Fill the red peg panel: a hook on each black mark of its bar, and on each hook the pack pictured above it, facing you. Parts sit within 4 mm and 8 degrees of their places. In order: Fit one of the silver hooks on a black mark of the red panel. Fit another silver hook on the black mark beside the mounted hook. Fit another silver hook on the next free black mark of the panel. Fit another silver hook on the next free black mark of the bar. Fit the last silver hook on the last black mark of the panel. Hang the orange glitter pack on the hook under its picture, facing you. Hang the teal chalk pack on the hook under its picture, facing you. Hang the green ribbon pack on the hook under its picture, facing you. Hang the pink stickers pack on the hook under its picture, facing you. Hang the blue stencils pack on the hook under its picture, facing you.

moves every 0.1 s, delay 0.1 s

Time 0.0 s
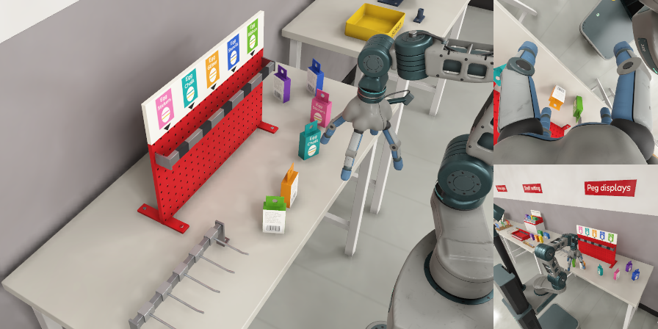C542 R566716499500600500450500413160t500407658i593500658m500593658r407500658e631640468

hold
R500497500
R500490500e500491500
R500482500e500482500
R500477500e500478500
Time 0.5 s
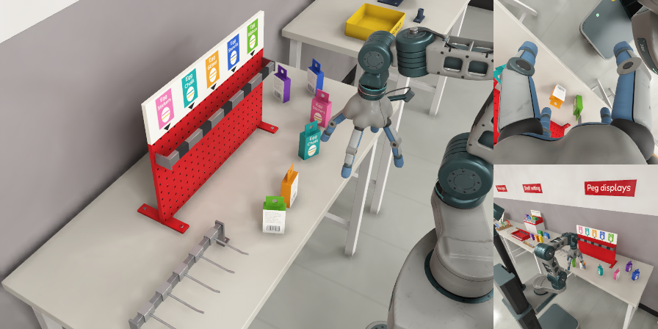C542 R566712499500600500450500413160t500407658i593500658m500593658r407500658e631639468

R500475500e500479500
R500477500e500479500
R500481500e500479500
R500487500e499480500
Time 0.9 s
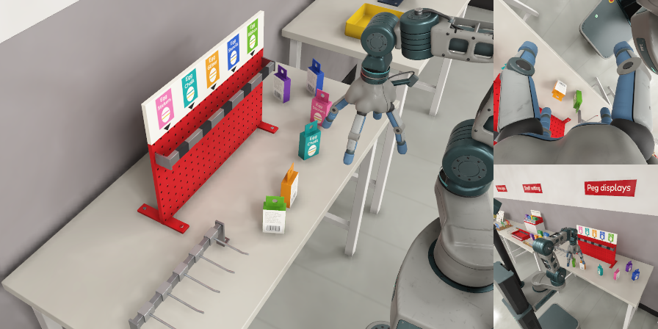C542 R566702499500600500450500413160t500407658i593500658m500593658r407500658e631630468

hold
hold
hold
hold
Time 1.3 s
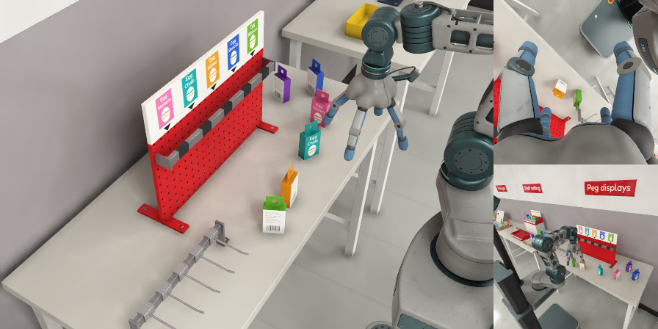C542 R566700499500600500450500413160t500407658i593500658m500593658r407500658e631625468

hold
R489503496500503501500t500508500i492500500m500492500r508500500
R477507491501506502500t500512500i488500500m500488500r512500500
R465512486501508502500t500511500i489500500m500489500r511500500
R458514482501510503500t500511499i490500499m500490499r510500499
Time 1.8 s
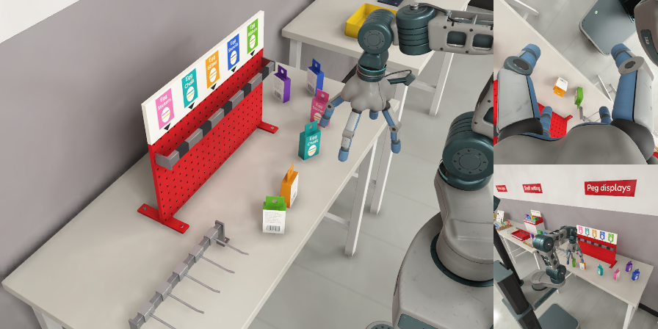C542 R562702497499600501446500416153t500414658i586500658m500586658r414500658e628625469

R454515480501512504500t500511500i489500500m500489500r511500500
R452516479502512505500t500511500i489500500m500489500r511500500
R451516480502512505500t500512500i489500500m500489500r511500500
R451517480501512504500t500511500i489500500m500489500r511500500
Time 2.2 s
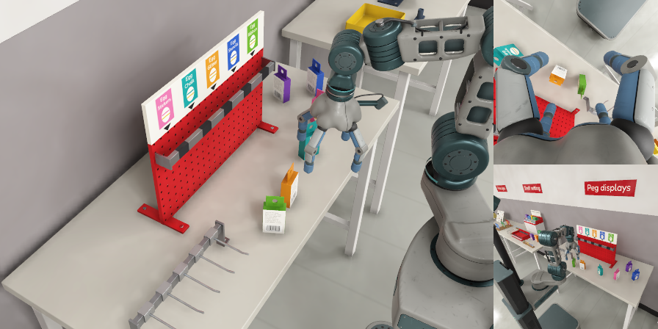C542 R543708489494600503433499426125t500429658i573500658m500573658r427500658e614624472

R452517480501513505500t500511500i489500500m500489500r511500500
R453518480501512505500t500512500i489500500m500489500r511500500
R453519480501512505500t500512500i489500500m500489500r511500500
R453521480500512505500t500512500i488500500m500488500r512500500
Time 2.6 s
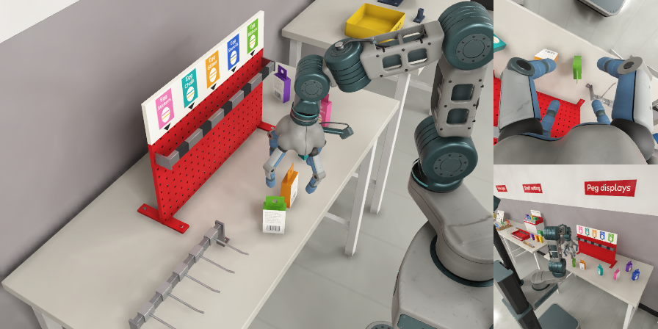C542 R522716480490599506421496439098t500443658i560500658m500560658r440500658e595624472

R453522481500512506500t500512500i488500500m500488500r512500500
R454522481500512506500t500512500i488500500m500488500r512500500
R454522481500512506500t500513500i487500500m500487500r513500500
R454522481500512505500t500511500i487500500m500487500r513500500
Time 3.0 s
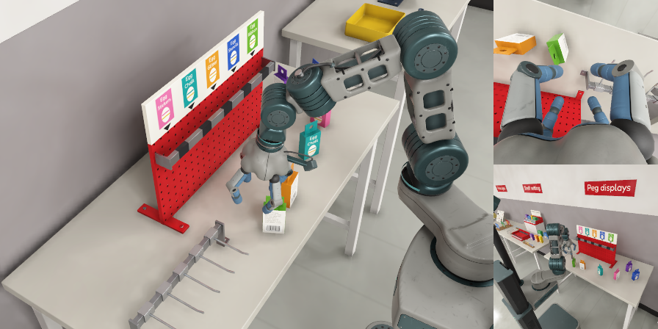C542 R502725472484598509411490455068t500459658i546500658m500546658r454500658e575627467

R456521482501512505500t500506500i488500500m500488500r512500500e459518486
R460520483501511505500t500504498i494500498m500494498r506500498
R471515488500508504500t500511496i485500494m500485494r515500494
R481509492500505503500t500501500i499500500m500499500r501500500
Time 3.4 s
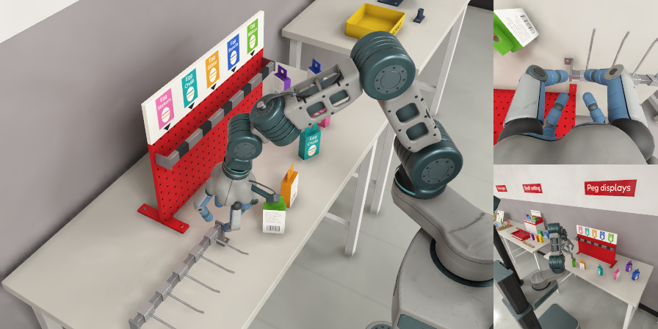C542 R483734464480597513406484471044t500469657i533500658m500533658r467500658e557634461

R490504497t500497501
R496501499t500493502i506500502m500506502r494500502
R498500500500500501500t500495501i504500501m500504501r496500501
hold
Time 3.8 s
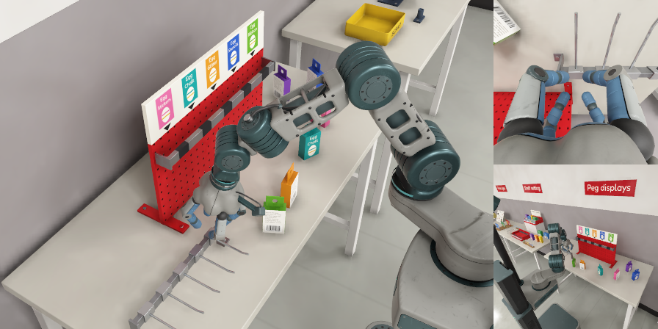C542 R477737462478597514405482475042t500470657i531500657m500531657r469500657e553636459

Rt500498500
Ri501500500m500501500r499500500
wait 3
R500512500
R501523500
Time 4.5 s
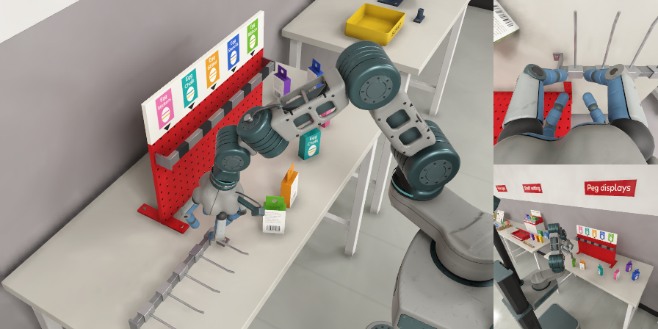C542 R477737462478597514405482475047t500467657i533500657m500533657r467500657e553636459

R501526500
R501522500
R500513500
hold
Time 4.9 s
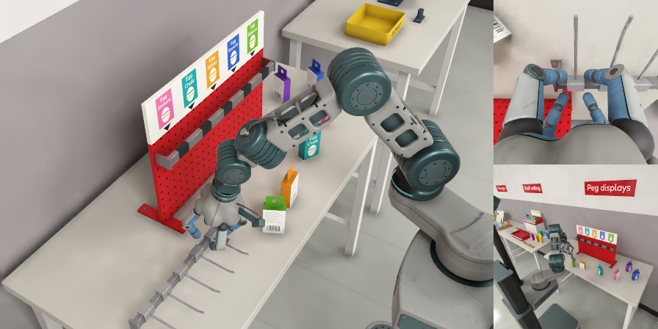C542 R478747462478597514405482475047t500467657i533500657m500533657r467500657e548640458

hold
Rt500505500i494500500m500494500r506500500
Rt500511500i488500500m500488500r512500500
Rt500511500i488500500m500488500r512500500
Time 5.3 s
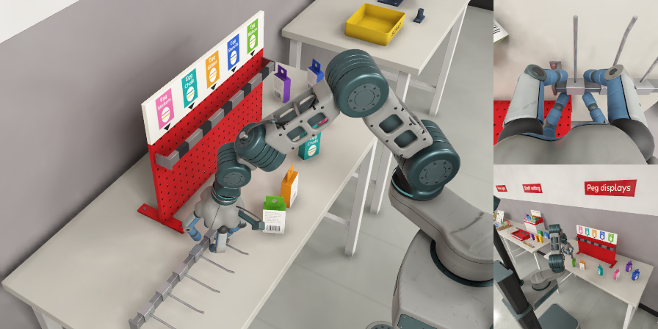C542 R477748462478597514405482475042t500469657i530500657m500531657r470500657e548640458

Rt500503499i495500498m500495498r505500498
Rt500509496i486500493m500485493r515500493
Rt500517491i474500485m500474485r527500485
R501498500t500520489i469500482m500469481r532500481
